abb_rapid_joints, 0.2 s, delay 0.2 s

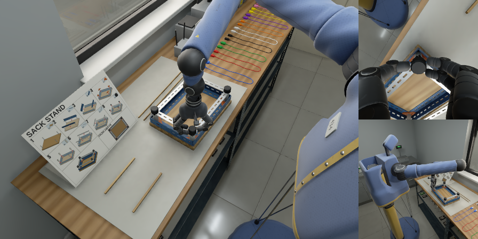R joints 98 43 -113 129 -72 -7 150, 563 -192 112, 0 0 -100, 92 40 0, 34, tips 0 -30 159, 15 27 160, -15 27 160. Torso joints 809. Base. Camera 369 443 987, 24 -59 -77, -94 -35 -2
MoveAbsJ [97.5,42.5,-113.4,128.7,-72.3,-7.1,150.3], vmax, fine, tool0;
g_MoveTo 34.1;
Set_thumb [0.0,-29.7,159.3];
Set_index [15.2,26.7,159.8];
Set_middle [-15.2,27.2,159.8];
Set_torso [808.5];
Set_base [0.0,0.0,0.0];

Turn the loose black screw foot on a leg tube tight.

MoveAbsJ [98.6,42.3,-114.7,128.7,-71.3,-6.6,107.8], vmax, fine, tool0;
g_MoveTo 34.2;
Set_thumb [0.0,-29.4,158.4];
Set_index [15.2,27.2,159.8];
Set_middle [-15.2,27.3,159.8];
Set_torso [807.4];
Set_base [-0.1,0.0,0.0];
